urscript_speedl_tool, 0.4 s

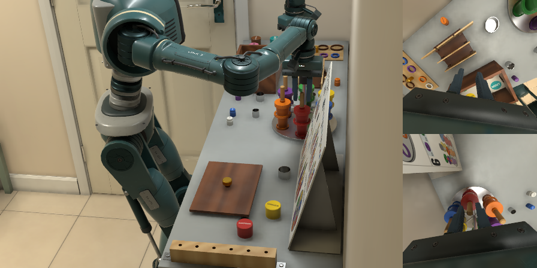R 226 868 1615, -2 100 -3, -97 -1 23, 27. L 250 867 1967, 0 100 0, -84 0 -55, 29. Base. Camera 1009, -4 52 86, 100 8 0

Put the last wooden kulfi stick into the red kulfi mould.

speedl(in_tool([0.034, 0.005, -0.095, 0.01, -0.02, 0.00]), a=5) # right
rq_move(151) # right
speedl(in_tool([0.000, 0.000, 0.000, 0.00, 0.00, 0.00]), a=5) # left
rq_move(189) # left
set_base([0.000, 0.000, 0.000])
